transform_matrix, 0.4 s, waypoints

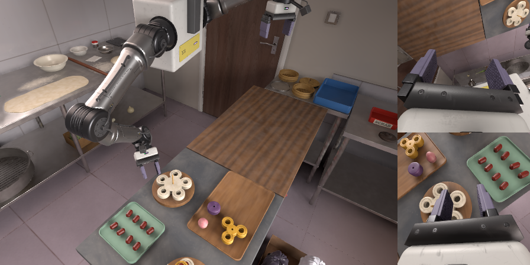R 128 -444 954, 61 -52 -59, -65 -76 1, 48. L 449 -8 1462, 0 -2 -100, -68 -74 2, 94. Base. Camera 563 -977 1740, -30 71 -64, 91 41 3
right matrix: 0.454 -0.646 0.614 0.128 -0.377 -0.764 -0.524 -0.444 0.807 0.006 -0.590 0.954; gripper: 0.048
left matrix: 0.737 -0.676 0.001 0.449 -0.676 -0.737 -0.023 -0.008 0.017 0.016 -1.000 1.462; gripper: 0.094
base: 0.000 0.000 0.000

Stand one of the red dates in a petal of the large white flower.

right matrix: 0.136 -0.968 0.213 0.129 -0.514 -0.252 -0.820 -0.543 0.847 0.002 -0.531 0.924; gripper: 0.039
left matrix: 0.737 -0.676 0.001 0.448 -0.676 -0.737 -0.023 -0.008 0.016 0.016 -1.000 1.462
base: -0.001 0.000 0.000
